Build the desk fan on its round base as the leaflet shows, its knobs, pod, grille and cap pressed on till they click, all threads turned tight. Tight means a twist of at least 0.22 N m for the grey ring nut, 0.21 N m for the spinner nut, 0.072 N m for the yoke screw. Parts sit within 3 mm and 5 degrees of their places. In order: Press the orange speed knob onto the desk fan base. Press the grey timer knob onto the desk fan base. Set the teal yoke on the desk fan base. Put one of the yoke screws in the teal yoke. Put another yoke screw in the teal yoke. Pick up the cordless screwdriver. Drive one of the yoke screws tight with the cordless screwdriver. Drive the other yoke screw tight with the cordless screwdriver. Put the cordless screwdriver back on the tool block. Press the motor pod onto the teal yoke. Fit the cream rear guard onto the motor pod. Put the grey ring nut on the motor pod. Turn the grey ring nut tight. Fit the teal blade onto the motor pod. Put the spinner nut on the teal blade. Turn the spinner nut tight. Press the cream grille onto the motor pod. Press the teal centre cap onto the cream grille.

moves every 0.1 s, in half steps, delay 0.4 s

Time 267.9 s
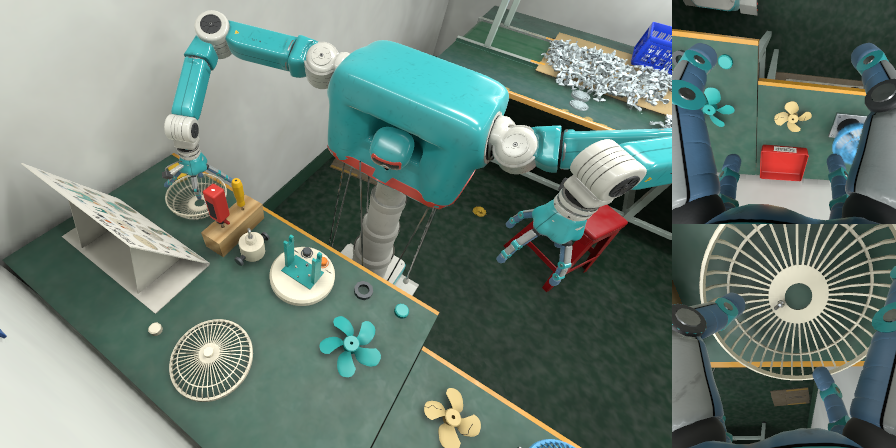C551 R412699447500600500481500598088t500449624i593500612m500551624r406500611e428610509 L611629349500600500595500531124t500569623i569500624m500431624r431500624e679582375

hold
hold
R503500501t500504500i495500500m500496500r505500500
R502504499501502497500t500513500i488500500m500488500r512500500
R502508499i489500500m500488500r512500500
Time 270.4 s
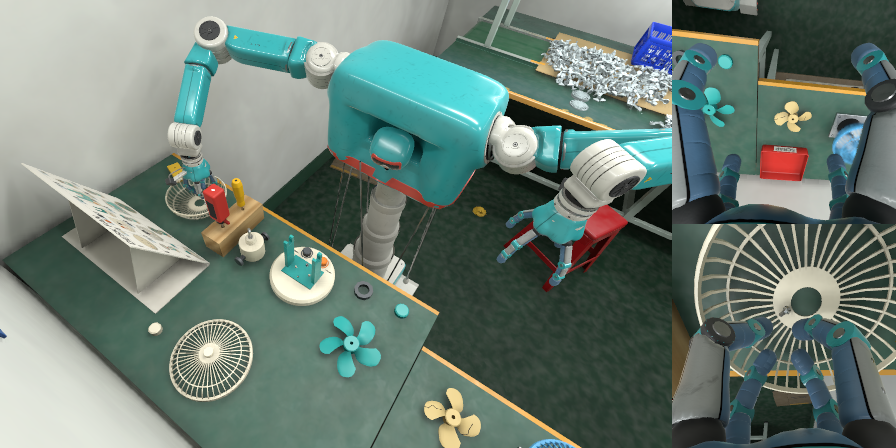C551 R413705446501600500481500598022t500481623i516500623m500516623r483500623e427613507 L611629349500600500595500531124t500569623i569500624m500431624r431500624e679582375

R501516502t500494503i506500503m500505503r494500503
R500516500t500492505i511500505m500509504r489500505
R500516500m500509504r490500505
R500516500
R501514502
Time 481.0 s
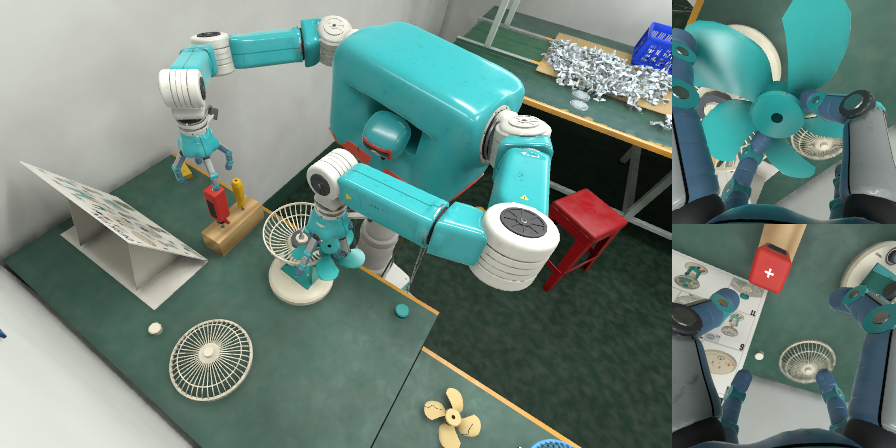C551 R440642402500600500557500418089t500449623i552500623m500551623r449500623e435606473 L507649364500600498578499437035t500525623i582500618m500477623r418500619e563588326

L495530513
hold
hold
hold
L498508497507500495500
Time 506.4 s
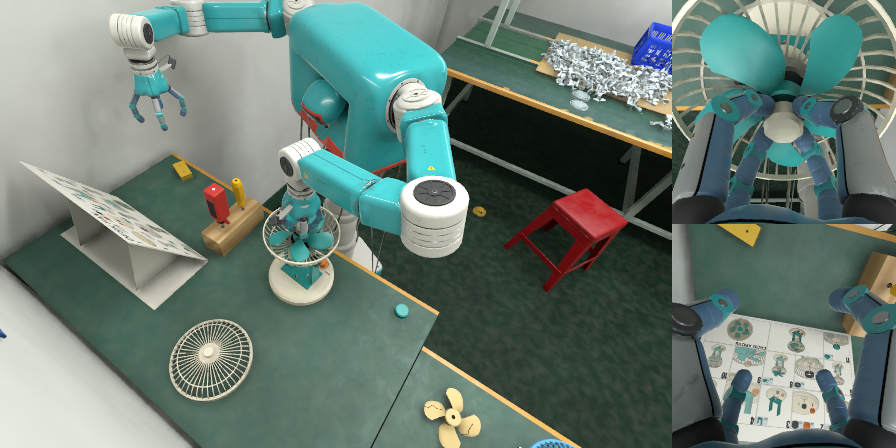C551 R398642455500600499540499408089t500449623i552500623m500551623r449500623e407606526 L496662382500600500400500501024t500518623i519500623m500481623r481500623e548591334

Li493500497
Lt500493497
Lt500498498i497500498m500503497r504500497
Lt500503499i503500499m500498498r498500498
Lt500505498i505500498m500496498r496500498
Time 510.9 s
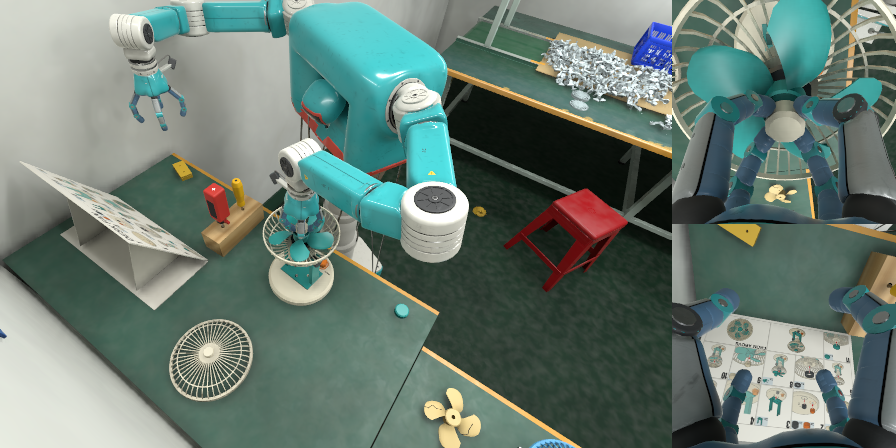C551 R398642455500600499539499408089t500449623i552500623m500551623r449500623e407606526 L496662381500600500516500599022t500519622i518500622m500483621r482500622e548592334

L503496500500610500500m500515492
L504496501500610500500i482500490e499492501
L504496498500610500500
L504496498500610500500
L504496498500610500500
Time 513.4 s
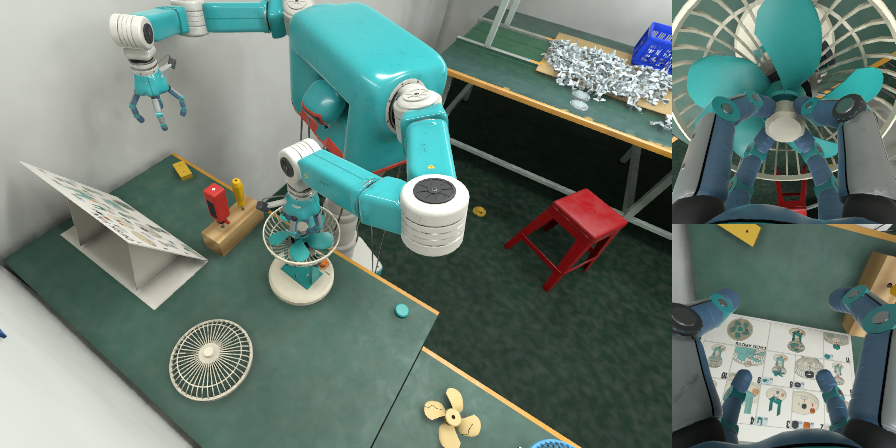C551 R398642455500600499539499408089t500449623i552500623m500551623r449500623e407606526 L496662381500600500415500553022t500519622i518500622m500483621r482500622e547590334

Lt500498499i497500499m500502499r503500499
Lt500501500i501500500m500499500r499500500
Lt500502500i502500500m500498500r498500500
Lt500503500i503500500m500497500r497500500
Lt500504500i504500500m500496500r496500500
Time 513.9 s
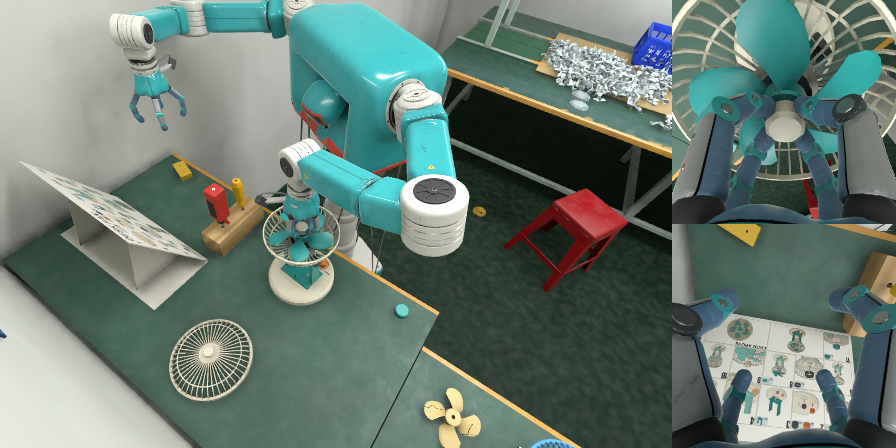C551 R398642455500600500539499408089t500449623i552500623m500551623r449500623e407606526 L496662381500600500417500556023t500519623i518500622m500483621r481500622e547590334

Lt500504500i506500500m500494501r495500500
Lt500504500r495500500
Li504500500m500496501
Lm500497501r498500501
L503498500500492500500
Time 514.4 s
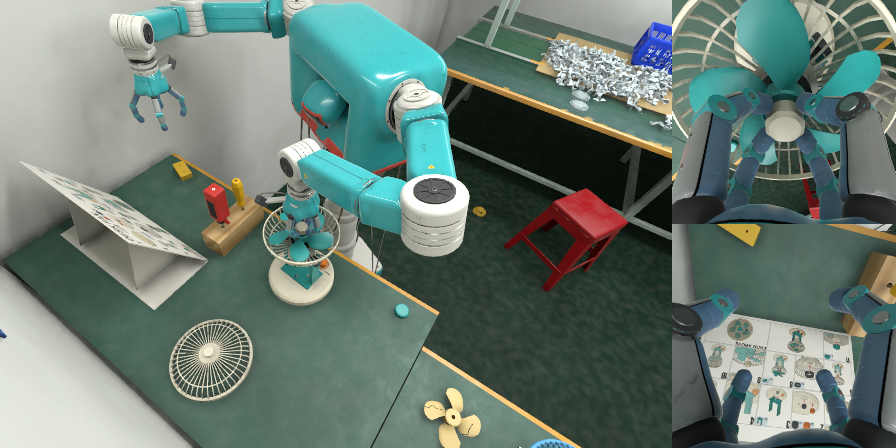C551 R398642455500600500539499408089t500449623i552500623m500551623r449500623e407606526 L496662381500600500417500556032t500524623i522500623m500479622r478500622e547590334

L503498500500454500500
L501498501500414500500
L501498501500394500500
L500496500499390501500
L500496500497390500500e497496500
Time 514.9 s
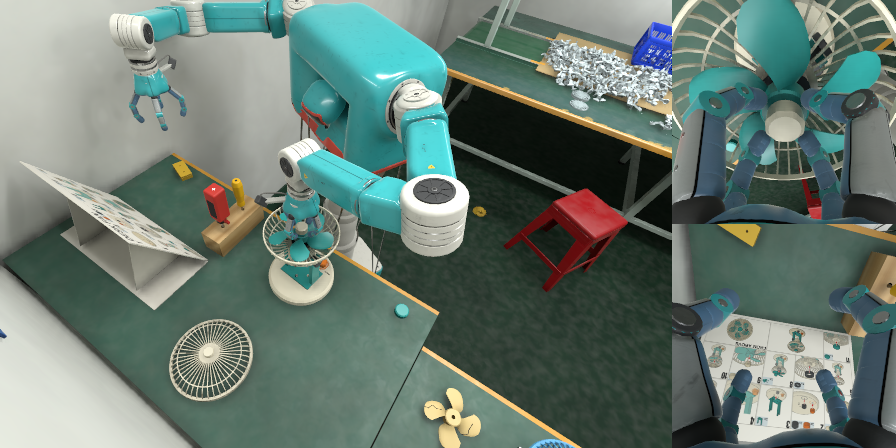C551 R398642455500600500539499408089t500449623i552500623m500551623r449500623e407606526 L496662381500600500414500551040t500527623i527500623m500474623r473500623e548590334

L501498501499390499500
L501498501500390500500
L501498501500390500500
L501498501500388500500
L501498501500388500500
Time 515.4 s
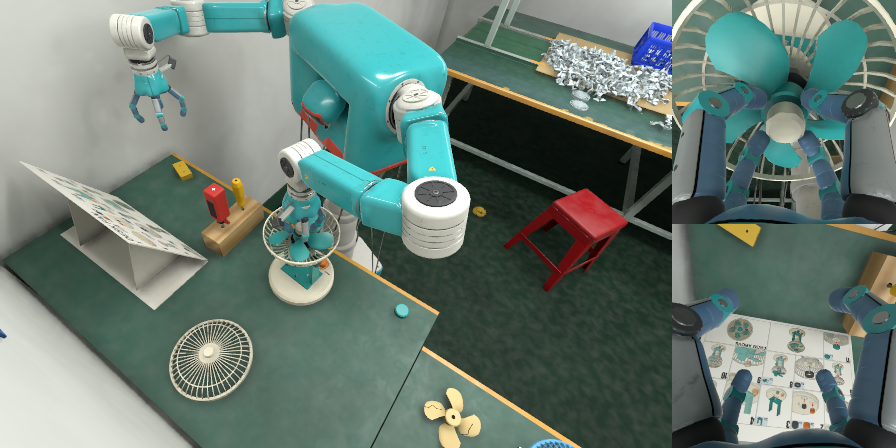C551 R398642455500600500539499408089t500449623i552500623m500551623r449500623e407606526 L496662381500600499410500456040t500527623i527500623m500473623r473500623e547590334

L501496501500390500500e499496501
L503496500499390499500
L501498501499390499500
L501498501500390500500
L501498501499390501500
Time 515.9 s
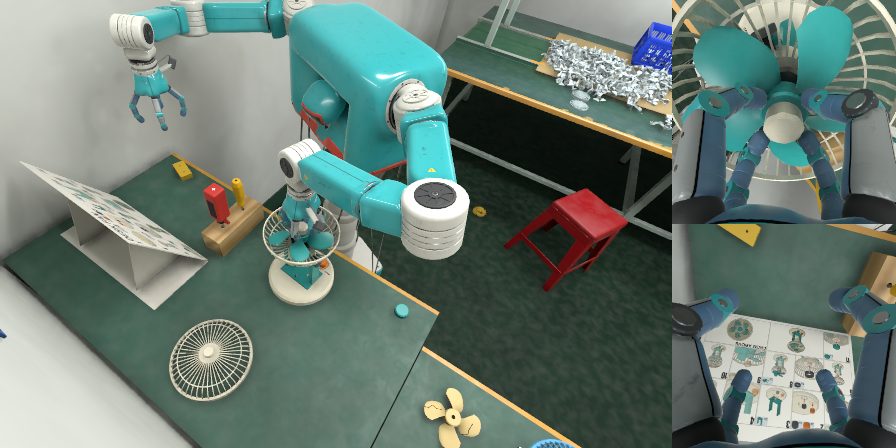C551 R398642455500600500539499408089t500449623i552500623m500551623r449500623e407606526 L496662381500600500492500400040t500527623i527500623m500473623r473500623e548591334

L503498500500390500500
L501498501500390500500e500498500
L501496501500388500500
L501496501500390500500
L503498500500390500500
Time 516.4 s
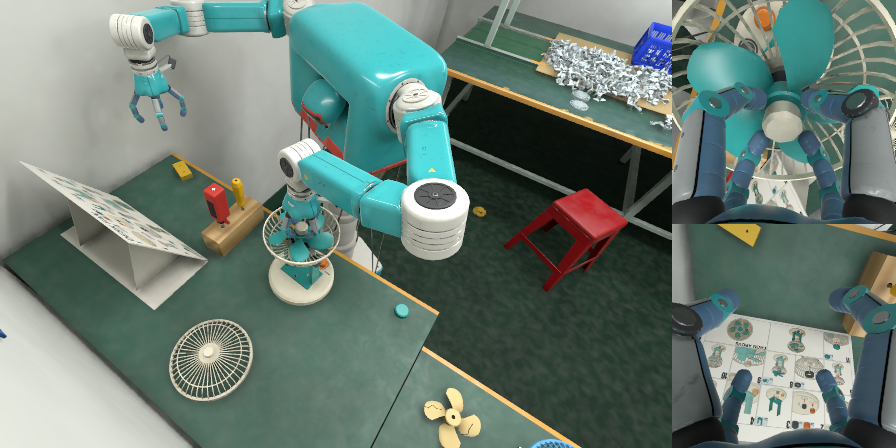C551 R398642455500600500539499408089t500449623i552500623m500551623r449500623e407606526 L496662381500600500581500442040t500527623i527500623m500473623r473500623e548592334

L503498500499390499500
L501498501499390499500e499498499
L500498503500390500500
L500496500499388501500t500497501i497500501m500504500r505500500
L501496501499388501500t500496501i496500501m500505500
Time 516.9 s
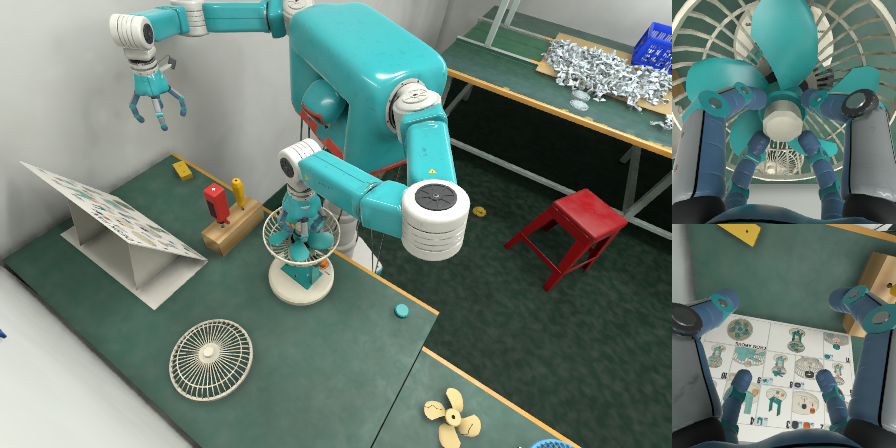C551 R398642455500600500539499408089t500449623i552500623m500551623r449500623e407606526 L496662381500600500592500540040t500527623i527500623m500473623r473500623e548593334

L501498501500390500500t500496500i496500500m500505500r506500500
L501498501500390500500t500495500i494500500m500505500r505500500e500500500
L501498501500404500500t500491496i488500495m500511495r512500495
L501498501500482500500t500497500i497500500m500502500r502500500
L501498501500564500500t500495498i493500497m500507497r508500497
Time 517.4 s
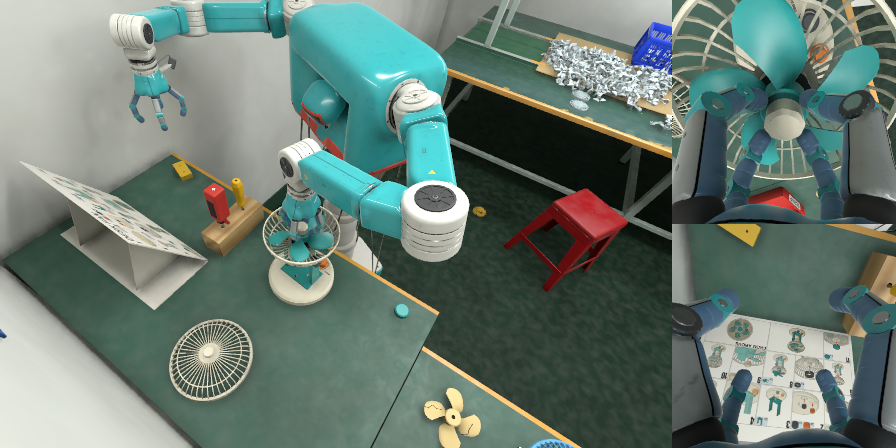C551 R398642455500600500539499408089t500449623i552500623m500551623r449500623e407606526 L496662381500600500512500599034t500524624i525500624m500476623r477500623e548593334

L501496501500602500500t500493497i490500495m500510496r511500495
L503498500500610500500i490500496e500494500
L503498500500612500500t500494498i492500497m500508497r509500496
L503496500500612500500t500495498
L503496500501610501500i491500496r509500496
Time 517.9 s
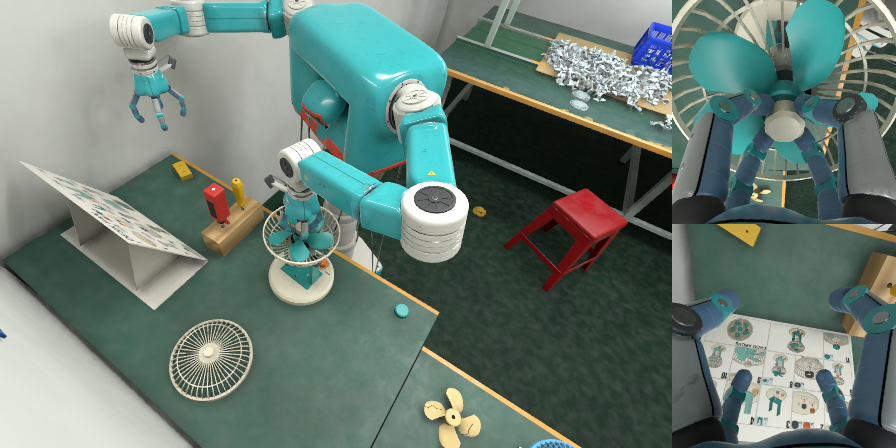C551 R398642455500600500539499408089t500449623i552500623m500551623r449500623e407606526 L496662381500600500496500600025t500520623i519500623m500481622r481500623e548593334

L503498500501610501500
L503498500500610500500
L503496500500610500500t500494497m500509496e499492501
L503496500500610500500
L503498500500612500500
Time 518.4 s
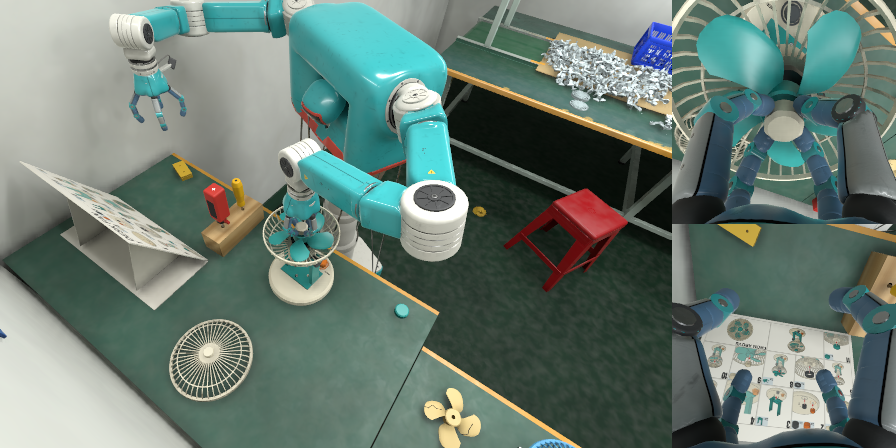C551 R398642455500600500539499408089t500449623i552500623m500551623r449500623e407606526 L496662381500600500584500555024t500519623i519500622m500482622r482500622e548593334

L503498500500612500500
L503496500500610500500
L503496500500610500500i490500495m500510495r511500495e500494500
L503498500500610500500t500494497m500511495
L503496500499610501500
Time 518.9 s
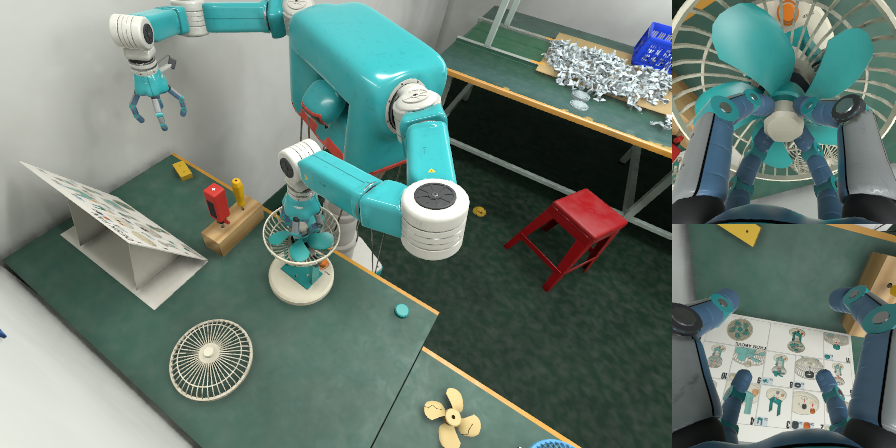C551 R398642455500600500539499408089t500449623i552500623m500551623r449500623e407606526 L496663381500600500590500456024t500519622i519500622m500482622r482500622e548592334

L504496498499612501500t500493497i489500495r512500495
L504496498500612500500t500492497i488500495m500513494r513500494
L501496499500610500500r514500494e500492500
L501496499500610500500
L501496499500610500500i489500495m500512494r513500494
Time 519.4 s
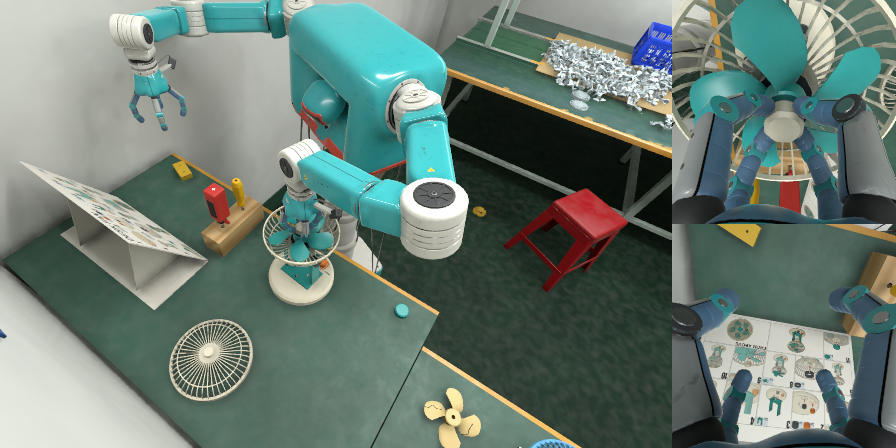C551 R398642455500600499539499408089t500449623i552500623m500551623r449500623e407606526 L496663382500600500508500400023t500519622i519500622m500482622r482500622e548592334

L501498499500610500500t500494497i490500496m500511495r511500495
L501498499500610500500i492500496m500509496r510500495
L501496499499612501500t500495498i493500497r509500496e500492500
L501496499501612501500m500508497
L501498499501610501500i492500496m500509496r511500495
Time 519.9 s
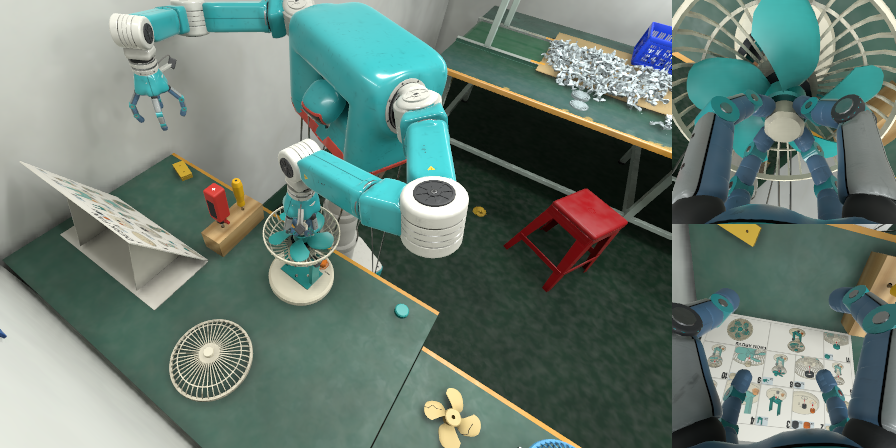C551 R398642455500600499539499408089t500449623i552500623m500551623r449500623e407606526 L496663382500600500419500442023t500519622i518500622m500482622r482500623e547591334

L501498499500602500500t500494497
L501496499499564501500
L501496499500524500500
Lt500493497i490500496m500510495r512500495
Lt500492497i489500496m500511495r513500494
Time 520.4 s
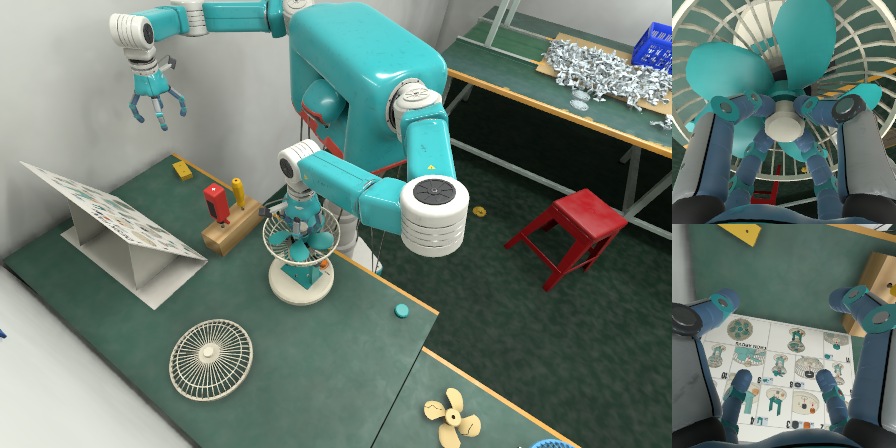C551 R398642455500600499539499408089t500449623i552500623m500551623r449500623e407606526 L496663381500600500408500540024t500519623i519500622m500482622r482500623e547590334

Lt500494497i491500496m500509496r510500495
Lt500498499i497500499m500503499r504500499
Lt500501500i501500500m500499500r499500500
Lt500502500i502500500m500498500r498500500
Lt500503500i504500500m500496500r497500500
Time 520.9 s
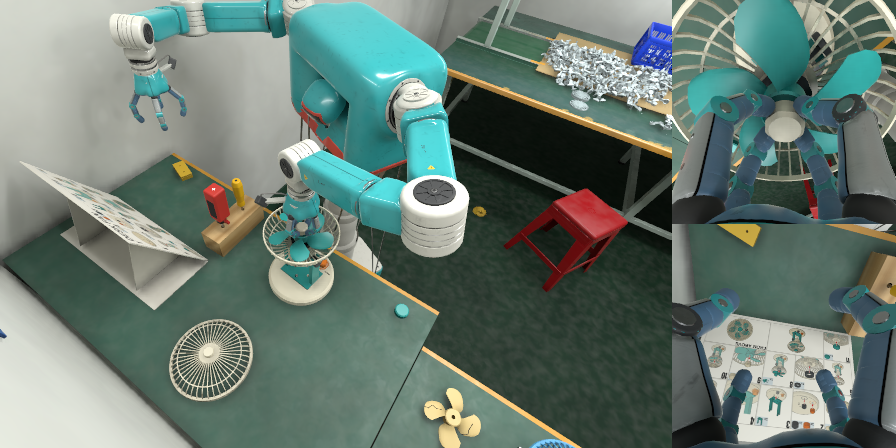C551 R398642455500600499539499408089t500449623i552500623m500551623r449500623e407606526 L496663381500600500418500557023t500519622i518500622m500482622r482500623e548590334

L501498501t500504500i505500500m500495500r496500500
Lt500505500i505500500m500494500r494500500
Li504500500m500495500
Li503500500m500496501
Li502500501
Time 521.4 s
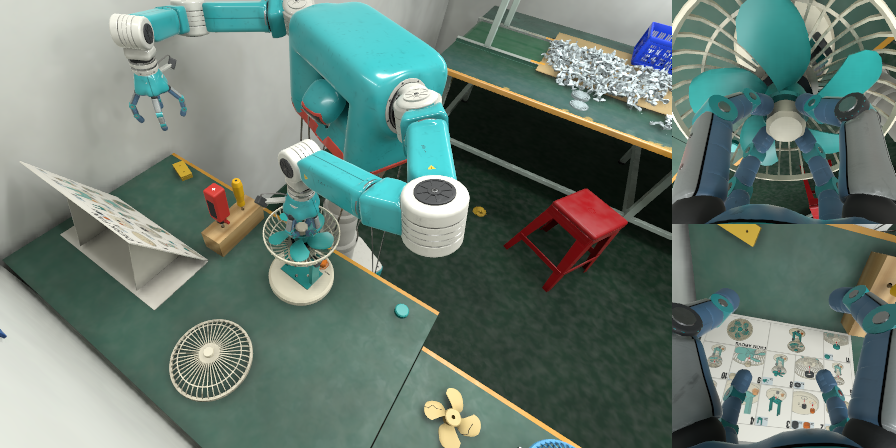C551 R398642455500600500539499408089t500449623i552500623m500551623r449500623e407606526 L496663381500600500418500557029t500522623i521500622m500480622r479500623e548590334

L501498501500494500500
L501498501500458500500
L501496501499418501500
L501496501499400501500e499496501
L501498501500398500500
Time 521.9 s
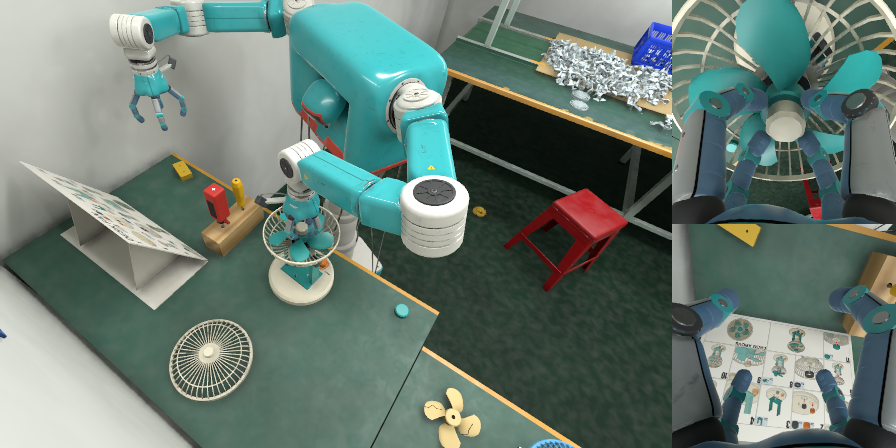C551 R398642455500600500539499408089t500449623i552500623m500551623r449500623e407606526 L496663381500600500417500556040t500527623i526500623m500474623r473500623e547590334

L500498500500396500500
L503498500499396499500
L503496500500398500500
L501496501500398500500
L501498501500396500500e500498500
